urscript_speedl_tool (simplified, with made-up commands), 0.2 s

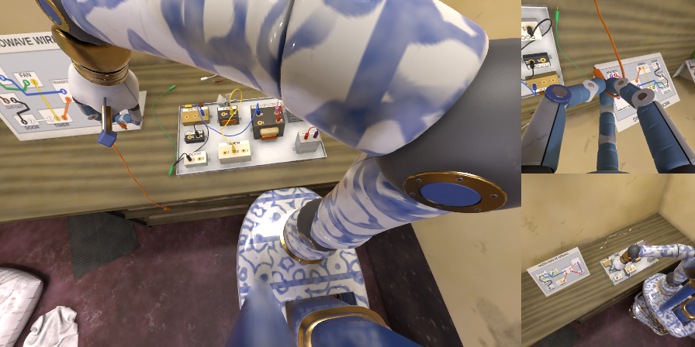R -293 316 270, -52 84 17, -80 -54 25, 0, tips 0 -12 146, 6 1 149, -5 1 149. Base. Head -7 66. Camera 1456, 0 91 41, 100 0 0

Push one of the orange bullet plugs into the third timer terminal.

speedl(in_tool([-0.095, -0.189, 0.012, 0.10, 0.04, 0.00]), a=5)
rq_move(255)
set_thumb([0.000, 0.000, 0.000])
set_index([0.000, 0.000, 0.000])
set_middle([0.000, 0.000, 0.000])
set_base([0.000, 0.000, 0.00])
set_head([0.00, 0.00])
